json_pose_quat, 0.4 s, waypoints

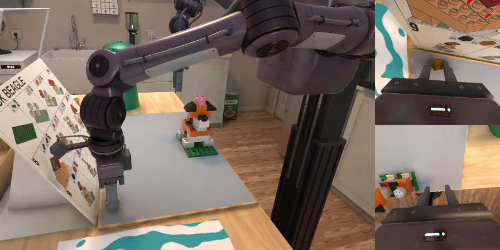R 394 -189 156, 0 0 -100, 0 -100 0, 38. L 638 225 22, 0 0 -100, 10 -100 0, 31. Base. Camera 614 698 410, -26 -87 -41, -96 27 5
{"right": {"position": [0.394, -0.189, 0.156], "rotation": [0.001, 1.000, 0.002, -0.001], "gripper": 0.038}, "left": {"position": [0.638, 0.225, 0.022], "rotation": [0.001, 0.999, 0.050, -0.001], "gripper": 0.031}, "base": [0.000, 0.000, 0.000]}

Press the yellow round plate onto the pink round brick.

{"right": {"position": [0.395, -0.189, 0.156]}, "left": {"position": [0.635, 0.222, 0.030], "rotation": [0.001, 0.999, 0.041, -0.001], "gripper": 0.000}}
